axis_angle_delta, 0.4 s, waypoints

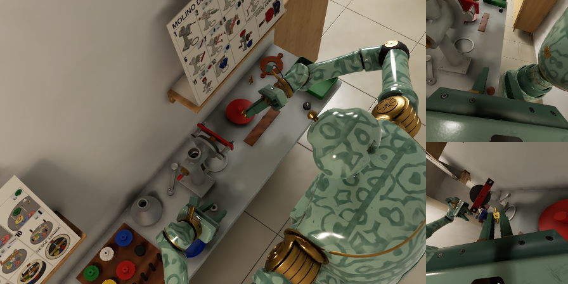R 493 -146 920, 33 93 -15, 69 -34 -64, 13. L 370 182 934, -1 -79 -61, -100 2 0, 37. Base. Camera -13 539 2315, 34 -34 -88, -79 -61 -7

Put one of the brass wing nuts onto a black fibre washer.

right position: -2.8 5.1 2.2; rotation: 0.92 0.37 -0.15 26.1; gripper: 0.0
left position: 0.0 0.0 0.0
base: 0.0 0.0 0.0
